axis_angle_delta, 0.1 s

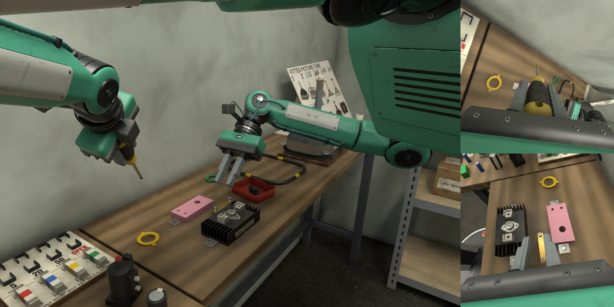R 493 106 74, -27 66 -70, 93 36 -1, 22. L 491 331 195, 59 -37 -72, 39 -66 65, 31. Camera -116 492 414, 78 -51 -35, -55 -83 0

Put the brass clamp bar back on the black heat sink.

right position: 0.5 -0.2 -2.0; rotation: 0.37 -0.93 0.01 0.4
left position: -0.1 0.0 0.0; rotation: -0.98 -0.18 -0.04 0.1; gripper: 0.0
